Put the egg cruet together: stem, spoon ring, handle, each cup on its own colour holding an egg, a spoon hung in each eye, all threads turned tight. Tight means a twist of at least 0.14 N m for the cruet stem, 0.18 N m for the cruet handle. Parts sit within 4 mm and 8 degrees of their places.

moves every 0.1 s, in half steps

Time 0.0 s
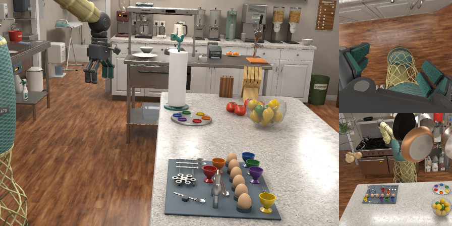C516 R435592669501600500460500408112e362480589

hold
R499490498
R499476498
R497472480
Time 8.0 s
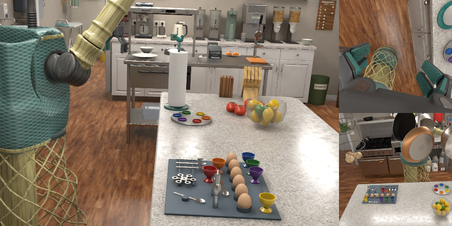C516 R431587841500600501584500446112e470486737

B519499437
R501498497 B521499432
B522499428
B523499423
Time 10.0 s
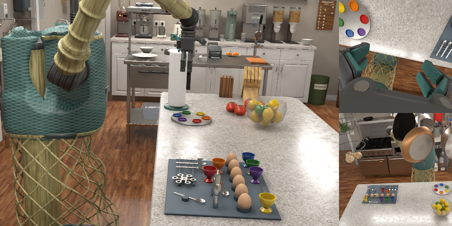C516 R524587721501600500491500400112e451486638

R499500504 B510499469
B507499476
B505499483
R499498503 B503499491
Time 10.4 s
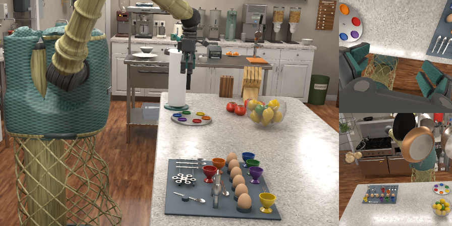C516 R525587712501600500485500401112e446486633

hold
hold
hold
hold
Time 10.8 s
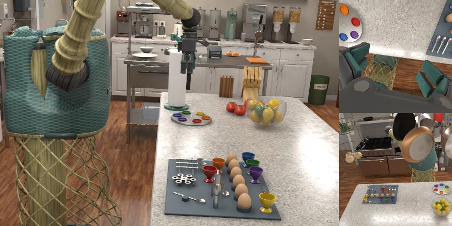C516 R525587712501600500485500401112e446486633

R500500500
hold
hold
R499484498 B500500500
R501470489500500500496
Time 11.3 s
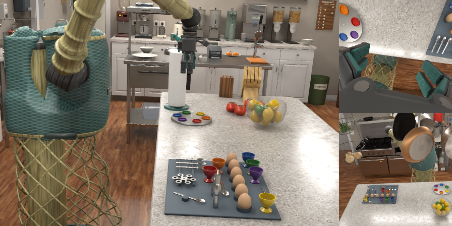C516 R525586712501600500485500401112e445486633

R503480465
R508500436500498500492e483518455
R512518411e483530438
R514526398500498500495e481534432
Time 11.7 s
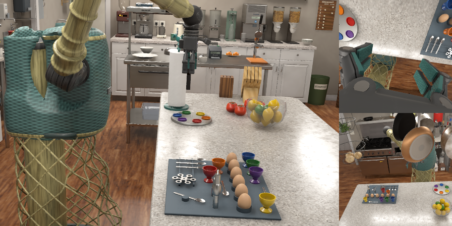C516 R527584699501600500486501401104e441489624

R511528395e479538433
R511528397498498501496e479538438
R511530397498496501500e478538442
R512530394498496501495e476538443
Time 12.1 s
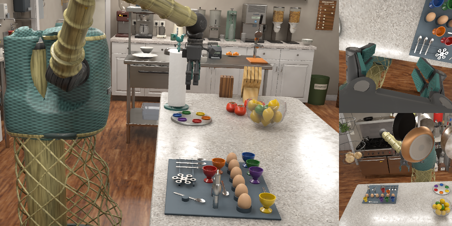C516 R529591676500600501488501401094e436498609

R512530394e476538447
R514530394497498499496e476540449
R513528396e477542451
R513528396498498501495e477540453
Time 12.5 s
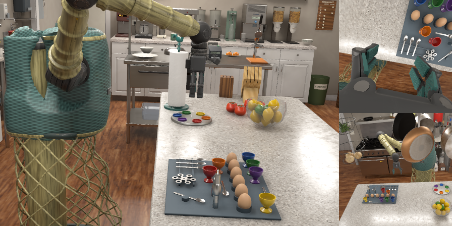C516 R532598653500600501489501401085e431507597

R513528396e479540458
R512530394497498499496e480540460
R512530394497496499500e481540462
R514530394500496500495e484540465
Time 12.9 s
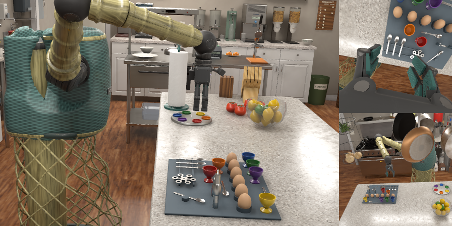C516 R535604630500600501492501400075e426516588

R513530396e487540468
R513528396497498499496e488538472
R512528394e489536474
R513528396497498499495e494536477
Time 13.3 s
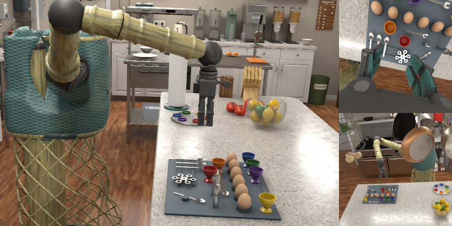C516 R538611607500600501493501400066e424525581

R514530394498498501500e499536479
R515528396498498501496e502532482
R515528396497498499500e503532484
R511528397497498499495e506528487
